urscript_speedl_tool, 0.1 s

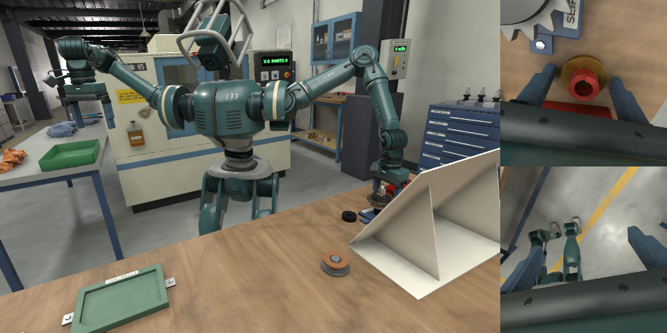R -481 133 781, 0 100 0, -96 0 29, 110. L 437 442 779, 2 100 1, -34 0 94, 72. Base. Camera 456, -2 36 93, 100 6 0

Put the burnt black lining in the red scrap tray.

speedl(in_tool([0.000, 0.000, 0.000, 0.00, 0.00, 0.00]), a=5) # right
rq_move(0) # right
speedl(in_tool([0.021, -0.016, -0.121, 0.00, 0.00, 0.00]), a=5) # left
rq_move(87) # left
set_base([0.000, 0.000, 0.00])
